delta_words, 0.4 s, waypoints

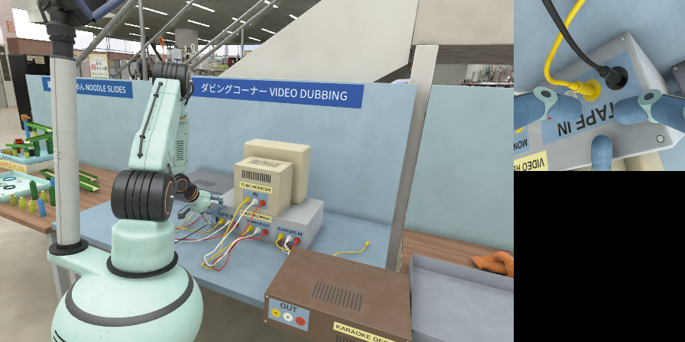R -151 539 1142, 47 72 51, -9 -53 84, 31, tips 0 -24 134, 18 11 132, -20 14 134. Base. Camera 622, 1 29 96, 100 -4 0

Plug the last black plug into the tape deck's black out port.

R left 9 up 22 near 10 tipnear 4 cw 11 tipleft 15 close 5t500503499i500500500m502497499 B500500500
